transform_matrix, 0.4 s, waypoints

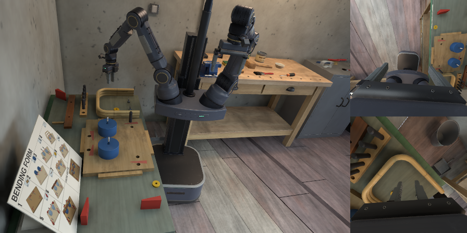R -101 -531 882, 1 1 -100, -86 51 0, 33. L 445 20 1259, 0 0 -100, 0 -100 0, 110. Base. Camera 1370 -349 1601, -83 17 -54, 9 98 16
right matrix: -0.506 -0.863 0.008 -0.101 -0.863 0.506 0.008 -0.531 -0.011 -0.003 -1.000 0.882; gripper: 0.033
left matrix: 1.000 0.000 -0.001 0.445 0.000 -1.000 0.001 0.020 -0.001 -0.001 -1.000 1.259; gripper: 0.110
base: 0.000 0.000 0.000

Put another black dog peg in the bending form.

right matrix: -0.499 -0.867 0.006 -0.097 -0.867 0.499 0.000 -0.693 -0.003 -0.006 -1.000 0.883
left matrix: 1.000 0.000 -0.002 0.445 0.000 -1.000 0.001 0.020 -0.002 -0.001 -1.000 1.259
